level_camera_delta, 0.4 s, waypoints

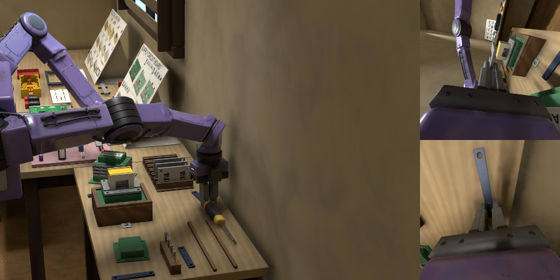R 9 808 1687, 0 100 -1, 90 0 44, 15. L -269 663 1792, 28 0 -96, 0 100 0, 5. Base. Camera 1591, 1 35 94, 100 -2 0

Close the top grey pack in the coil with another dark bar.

R466451486500474500485 L500500500500500500495 B500500500
